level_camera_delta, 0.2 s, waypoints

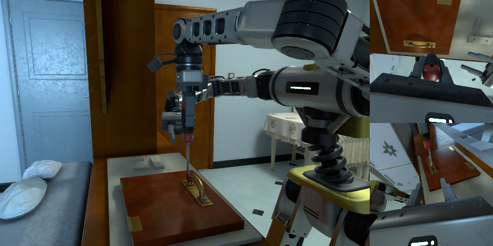R -8 184 762, 16 41 -90, -98 0 -17, 45. L 9 104 622, 0 100 0, -16 0 99, 33. Base. Camera 298, 0 17 98, 100 0 0

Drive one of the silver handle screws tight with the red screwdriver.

R500500499 L500494500500464500467 B500500500
